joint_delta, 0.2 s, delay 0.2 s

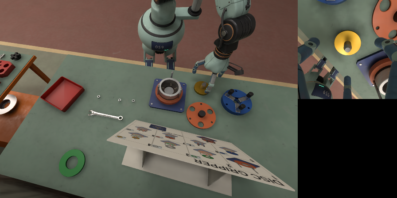R joints -22 21 104 -5 46 98, 428 181 86, 0 0 -100, 30 -95 0, 118, tips 0 -67 146, 58 33 147, -58 34 147. Torso joints 224. Base. Camera 817 -82 614, -48 -1 -88, 1 100 -2

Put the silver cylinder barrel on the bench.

R525452480510567465501t500500500i501500500m499500500
